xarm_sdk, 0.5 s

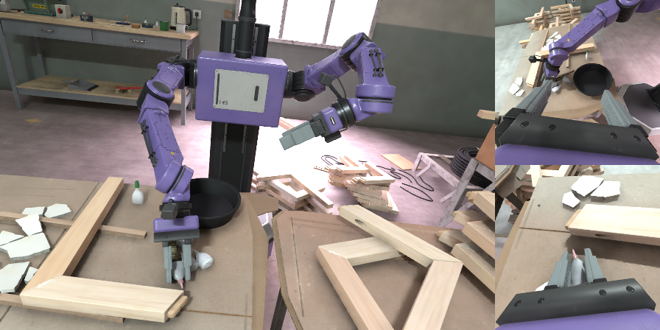R 793 -111 27, 62 16 -77, 25 -97 0, 28. L 602 109 285, -5 -82 -57, -95 22 -24, 94. Camera 1249 -31 545, -88 7 -46, 2 99 11
right.set_servo_cartesian([793.0, -111.1, 26.6, 179.9, -40.1, 14.3])
right.set_gripper_position(252)
left.set_servo_cartesian([602.5, 108.8, 285.3, -157.5, -52.1, -121.2])
left.set_gripper_position(850)

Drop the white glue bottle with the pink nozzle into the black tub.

right.set_servo_cartesian([781.6, -113.5, 83.8, 179.9, -40.0, 14.3])
right.set_gripper_position(219)
left.set_servo_cartesian([602.2, 108.8, 285.5, -157.4, -52.1, -121.3])
